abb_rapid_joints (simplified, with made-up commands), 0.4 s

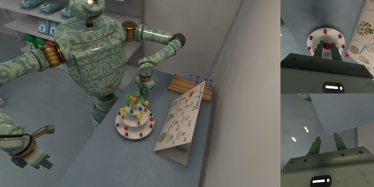R joints 125 58 -121 81 141 -107 119, 498 -429 304, 0 2 -100, 92 40 1, 45. L joints 88 47 -96 132 101 -91 39, 355 136 165, 12 -13 -98, 96 26 8, 26. Torso joints 399. Base. Camera 856 -257 892, -54 39 -74, 58 81 1
T_ROB_R: MoveAbsJ [125.4,58.2,-121.2,80.8,141.1,-107.1,118.7], v10, fine, tool0;
T_ROB_R: g_MoveTo 45.5;
T_ROB_L: MoveAbsJ [88.4,46.6,-96.3,132.0,100.6,-91.5,38.8], v10, fine, tool0;
T_ROB_L: g_MoveTo 25.5;
Set_torso [398.5];
Set_base [0.0,0.0,0.0];

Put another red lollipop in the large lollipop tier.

T_ROB_R: MoveAbsJ [125.4,58.3,-121.2,80.8,141.1,-107.0,118.6], v10, fine, tool0;
T_ROB_L: MoveAbsJ [86.4,45.5,-96.9,131.4,97.4,-90.6,39.8], v40, fine, tool0;
T_ROB_L: g_MoveTo 22.6;
